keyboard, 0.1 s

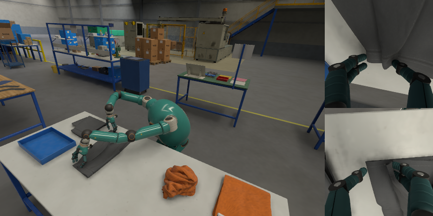R -448 878 1239, 0 100 0, 86 0 -51, 54, tips 0 -36 146, 12 36 147, -12 36 147. L -561 880 814, -32 92 -23, 83 15 -53, 56, tips 0 38 145, 12 -35 146, -12 -35 147. Base. Camera 909, 2 45 89, 100 -5 0

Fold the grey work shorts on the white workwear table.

R> a4 w2 L> a4 r1 w3 j1 x3
